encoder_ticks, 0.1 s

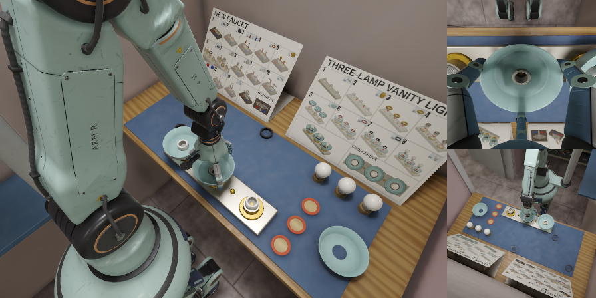R joints -4 11 144 -2 18 -55, 269 17 113, -1 0 -100, 50 86 -1, 120, tips 0 -70 147, 58 33 148, -58 33 148. Torso joints 291. Base. Camera 41 -279 743, 39 42 -82, 69 -72 -4
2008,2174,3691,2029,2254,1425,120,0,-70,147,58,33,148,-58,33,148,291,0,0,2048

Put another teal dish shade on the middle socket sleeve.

2008,2196,3693,2027,2229,1428,105,0,-54,150,41,22,149,-40,20,150,291,0,0,2048
